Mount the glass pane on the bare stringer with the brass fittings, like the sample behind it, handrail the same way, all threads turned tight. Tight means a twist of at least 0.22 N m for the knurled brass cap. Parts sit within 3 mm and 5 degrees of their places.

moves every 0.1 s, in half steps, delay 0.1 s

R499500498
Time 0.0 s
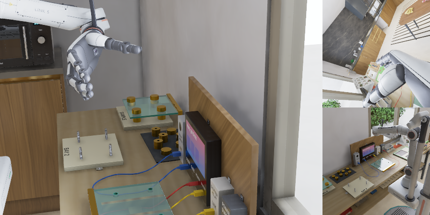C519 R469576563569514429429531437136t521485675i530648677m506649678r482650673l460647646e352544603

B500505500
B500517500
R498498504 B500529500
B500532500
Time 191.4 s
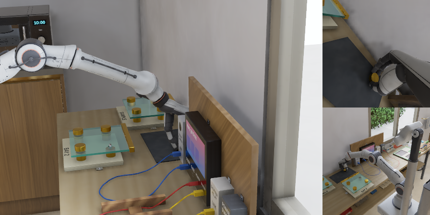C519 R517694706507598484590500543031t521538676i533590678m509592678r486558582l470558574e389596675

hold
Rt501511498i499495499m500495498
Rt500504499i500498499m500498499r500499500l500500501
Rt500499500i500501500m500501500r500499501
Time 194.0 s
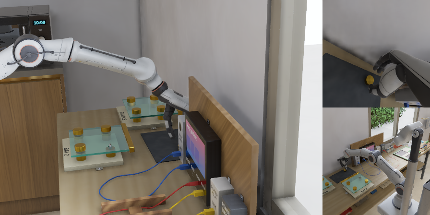C519 R517684706501600496600499498056t521528677i533606678m509605678r486557594l470556585e386593678

R498490497506526501500
R498494497503520501500
R499494498
R499496498500504500500
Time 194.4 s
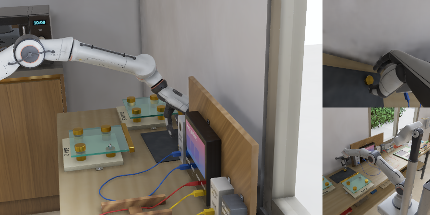C519 R517682706500600500598500480056t521528677i533606678m509605678r486557594l470556585e387594679

hold
hold
hold
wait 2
R499524498500498500500t500504500i500495500m500495500
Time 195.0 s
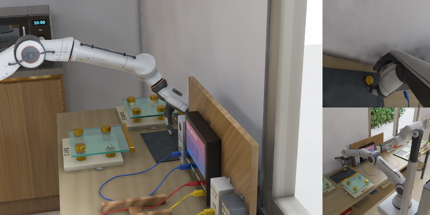C519 R517682706500600500598500479056t521528677i533606678m509605678r486557594l470556585e387594679

R498550497
R498560497t500504500
R499546498t500504500i500495500m500495500
R497524499t500504500
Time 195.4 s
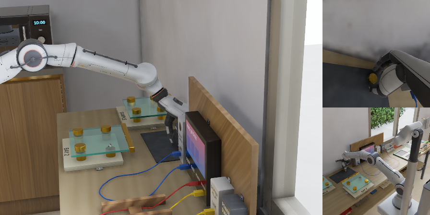C519 R517693706500600500598500480046t521532677i533600678m509599678r486557594l470556585e389598679

R496508498t500504500i500495500m500495500
Rt500504500i500495500m500495500
Rt500504500m500495500
Rt500504500i500495500m500499500
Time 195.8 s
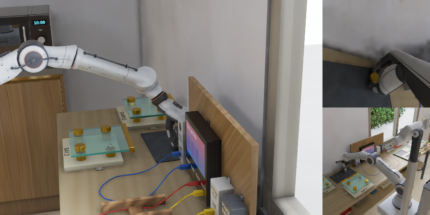C519 R517694706500600500598500480035t521537677i534594678m509594678r486557594l470556585e389598679

Rt500501500i500499500m500499500
Rt501512497i499495499m499494498r500500498l500500498
Rt502522494i499490497m499489496r500500496l501500496
Rt502523494i499489497m499489496r500500496
Rt502523494i499488497m500488496r500500496l501501496
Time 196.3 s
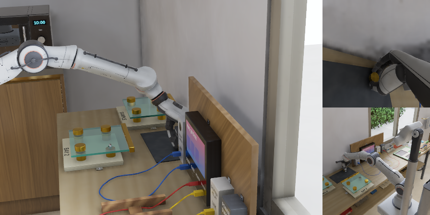C519 R517695706500600500598500480031t522540676i534592678m509592678r486557590l470556581e389598679

Ri498488497r500500496l501501496
Rr500500496
Rr500501496l500501497
Rr500501496l500501497
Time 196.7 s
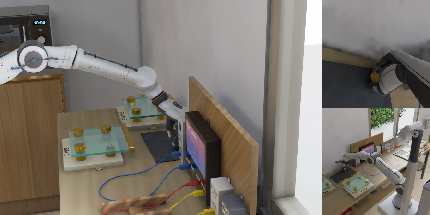C519 R517694706500600500598500480031t522540676i534592678m509592678r486557586l470557577e389598679

R499494498
R499468498r499501496l500501497
R499438498
R496406498t502526492i498487496m499487495r499502497l500501498
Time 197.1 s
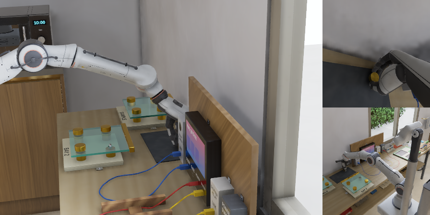C519 R517688706500600500598500480031t522539677i534592678m509592678r486559581l469559574e388596679

R488400496t502530490i498486495m499486494
R460414489t502533489i498484495m499484494r500502499
R427440482501502502500r500502499
R404466475501504502500
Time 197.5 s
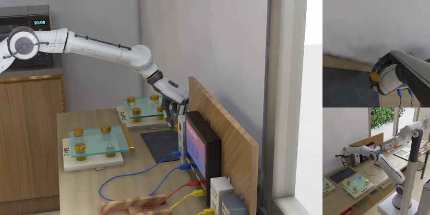C519 R509671704500600500598500479030t522540676i534591678m508592678r486560580l469559573e379580677

R395486471498506501500
R387498469499506503500
R381500468499506503500
R375498465499506503500
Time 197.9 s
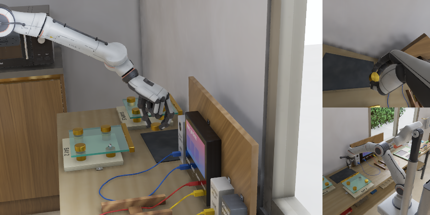C519 R486669697501600500597499475030t521540676i535591678m508592678r486561579l469559573e361562672

R373498466499504503500
R374500468499504503500
R377502468500506504500
R395510471
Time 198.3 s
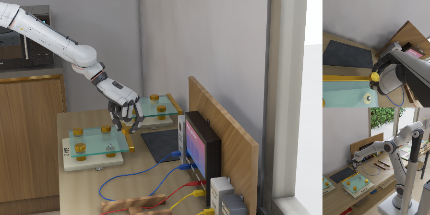C519 R459670690502600501596498472030t521540676i535591678m508592678r486561579l469559573e341550667

R435526482499502506500
R469532491498502504500
R489520497
hold
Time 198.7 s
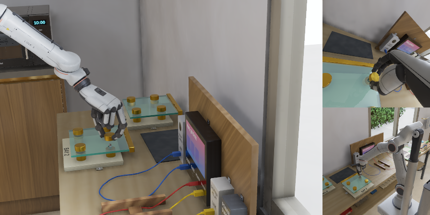C519 R449675687501600500595499470030t521540676i535591678m508592678r486561579l469559573e337548666

hold
R499498498501500502500
hold
hold
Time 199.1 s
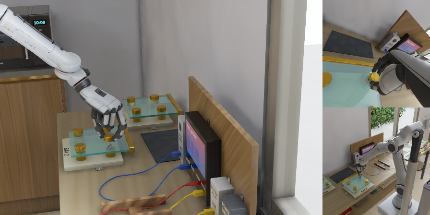C519 R449675687500600500595500470030t521540676i535591678m508592678r486561579l469559573e337549666

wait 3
R496510500
R494524501
R497528502
R498520501
